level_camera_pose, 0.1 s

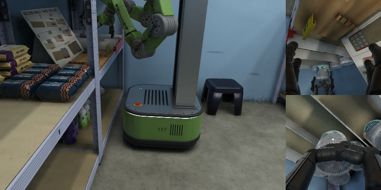R -367 190 1710, -5 100 1, -79 -4 -62, 0, tips 18 27 96, 18 -3 119, -18 49 147, -18 -49 147. L -248 207 1420, -43 78 46, -82 -14 -55, 126, tips 18 74 147, 18 -74 147, -18 -74 147, -18 74 147. Base. Camera 817, 1 39 92, 100 -3 0
R408548678495600501421496438000t500500500i500500500m500500500r500500500 L438552605457578546418486445126t500500500i500500500m500500500r500500500 B500500500

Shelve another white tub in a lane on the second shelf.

R404547676500600500417500445000t500502505i500491491m500484500r500516500 L438552605457578546417486445126m500501500r500501500
